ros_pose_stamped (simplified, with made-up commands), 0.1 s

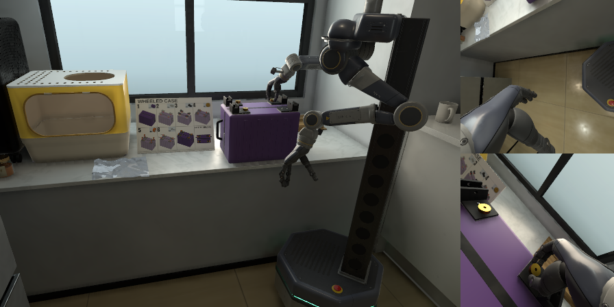R 480 -231 963, 1 0 -100, 88 -47 1, 24, tips 16 29 124, 24 67 125, 6 68 125, -10 43 56, -22 42 51. L 128 306 812, -44 26 -86, -90 -4 44, 96, tips 15 12 123, 21 -106 124, 4 -106 125, -13 -107 122, -28 -104 102. Base. Camera -150 1357 1392, 44 -80 -41, -87 -50 3
right_pose: {position: {x: 0.4804, y: -0.2309, z: 0.9632}, orientation: {x: 0.859, y: 0.513, z: 0.004, w: 0.004}}
right_gripper: {position: 0.0237}
right_thumb: {thumb_x: 0.0159, thumb_y: 0.0286, thumb_z: 0.1238}
right_index: {index_x: 0.0239, index_y: 0.0669, index_z: 0.1250}
right_middle: {middle_x: 0.0062, middle_y: 0.0677, middle_z: 0.1251}
right_ring: {ring_x: -0.0100, ring_y: 0.0431, ring_z: 0.0561}
right_little: {little_x: -0.0218, little_y: 0.0422, little_z: 0.0505}
left_pose: {position: {x: 0.1278, y: 0.3056, z: 0.8123}, orientation: {x: 0.674, y: -0.690, z: -0.255, w: 0.069}}
left_gripper: {position: 0.0960}
left_thumb: {thumb_x: 0.0151, thumb_y: 0.0121, thumb_z: 0.1231}
left_index: {index_x: 0.0211, index_y: -0.1057, index_z: 0.1242}
left_middle: {middle_x: 0.0040, middle_y: -0.1062, middle_z: 0.1253}
left_ring: {ring_x: -0.0125, ring_y: -0.1069, ring_z: 0.1216}
left_little: {little_x: -0.0281, little_y: -0.1044, little_z: 0.1022}
base: {forward: 0.0000, left: 0.0000, turn_left: 0.000}

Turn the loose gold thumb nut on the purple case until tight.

right_pose: {position: {x: 0.4800, y: -0.2314, z: 0.9646}, orientation: {x: 0.745, y: 0.667, z: 0.005, w: 0.003}}
right_gripper: {position: 0.0252}
right_thumb: {thumb_x: 0.0158, thumb_y: 0.0286, thumb_z: 0.1237}
right_index: {index_x: 0.0238, index_y: 0.0670, index_z: 0.1250}
right_middle: {middle_x: 0.0062, middle_y: 0.0684, middle_z: 0.1249}
right_ring: {ring_x: -0.0101, ring_y: 0.0433, ring_z: 0.0560}
right_little: {little_x: -0.0214, little_y: 0.0422, little_z: 0.0504}
left_pose: {position: {x: 0.1278, y: 0.3055, z: 0.8122}, orientation: {x: 0.674, y: -0.690, z: -0.255, w: 0.069}}
